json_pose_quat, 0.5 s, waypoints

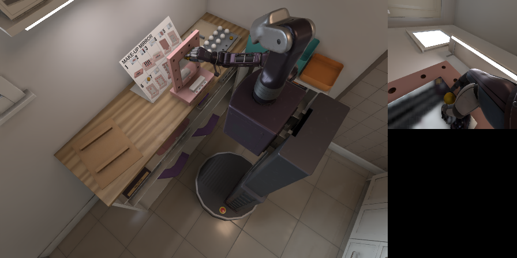R 529 -223 1033, 86 36 -37, 16 49 86, 20, tips 13 17 104, 12 62 105, 6 37 61, -8 34 55, -18 33 49. Base. Camera -18 352 1817, 30 -31 -90, -77 -64 -4
{"arm": {"position": [0.529, -0.223, 1.033], "rotation": [0.398, 0.314, 0.765, 0.397], "gripper": 0.020, "thumb": [0.013, 0.017, 0.104], "index": [0.012, 0.062, 0.105], "middle": [0.006, 0.037, 0.061], "ring": [-0.008, 0.034, 0.055], "little": [-0.018, 0.033, 0.049]}, "base": [0.000, 0.000, 0.000]}

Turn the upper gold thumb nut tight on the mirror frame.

{"arm": {"position": [0.531, -0.223, 1.033], "rotation": [0.403, 0.078, 0.893, 0.184], "gripper": 0.013, "thumb": [0.013, 0.022, 0.104], "index": [0.012, 0.055, 0.105], "middle": [0.005, 0.037, 0.062], "ring": [-0.008, 0.034, 0.056], "little": [-0.018, 0.033, 0.050]}}
